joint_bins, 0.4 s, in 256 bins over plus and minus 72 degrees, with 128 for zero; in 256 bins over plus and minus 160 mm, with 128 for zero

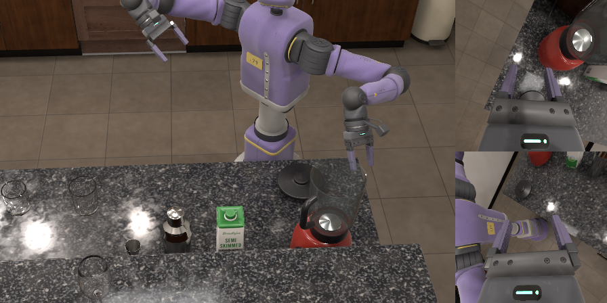R joints 112 39 -72 66 -41 95 -29, 372 -84 1352, -10 77 -63, 95 -11 -28, 68. L joints 106 117 -86 127 60 -90 -107, 220 467 1168, 33 51 -79, 91 -41 11, 46. Torso joints 482. Camera 1447 1037 2544, -53 -45 -72, -66 75 2

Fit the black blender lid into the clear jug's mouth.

128 128 128 129 128 128 128 255 120 117 93 140 106 131 184 172 129
